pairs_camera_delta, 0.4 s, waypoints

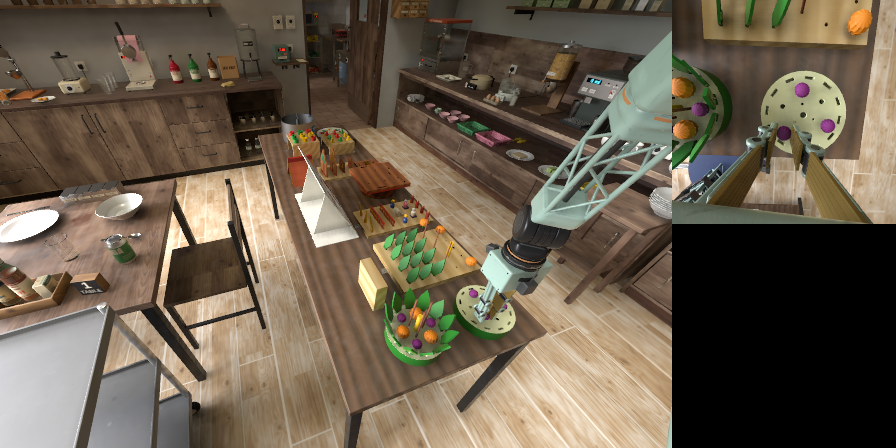R 453 265 823, 0 77 64, 97 -15 17, 26. Base. Camera 788, 0 -77 -64

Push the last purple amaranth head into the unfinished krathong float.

position x=+0 y=+9 z=+8 rotation rx=+0.1 ry=+0.0 rz=+0.0 grip=-2 | base forward=+0 left=+0 turn_left=+0.0
